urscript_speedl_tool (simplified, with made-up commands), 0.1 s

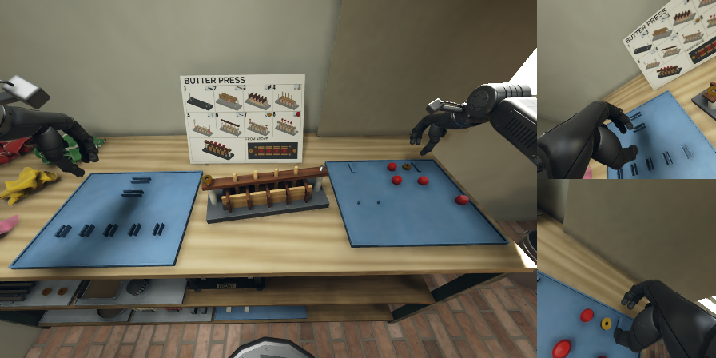R 478 389 520, 0 100 0, 11 0 99, 42, tips 15 19 124, 24 75 125, 6 76 126, -10 40 66, -22 39 60. L -377 259 303, 0 100 0, 16 0 -99, 26, tips 15 -26 124, 24 -67 126, 7 -68 125, -10 -40 66, -21 -39 60. Base. Head 6 37. Camera 498, -1 72 70, 100 1 0

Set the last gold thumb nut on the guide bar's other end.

right: speedl(in_tool([0.000, -0.005, 0.154, 0.00, 0.00, 0.00]), a=5)
right: rq_move(145)
right: set_thumb([0.000, 0.000, 0.000])
right: set_index([0.000, 0.000, 0.000])
right: set_middle([0.000, 0.000, 0.000])
right: set_ring([0.000, 0.000, 0.000])
right: set_little([0.000, 0.000, 0.000])
left: speedl(in_tool([0.000, 0.000, 0.000, 0.00, 0.00, 0.00]), a=5)
left: rq_move(185)
left: set_thumb([0.000, 0.000, 0.000])
left: set_index([0.000, 0.000, 0.000])
left: set_middle([0.000, 0.000, 0.000])
left: set_ring([0.000, 0.000, 0.000])
left: set_little([0.000, 0.000, 0.000])
set_base([0.000, 0.000, 0.00])
set_head([0.00, 0.00])
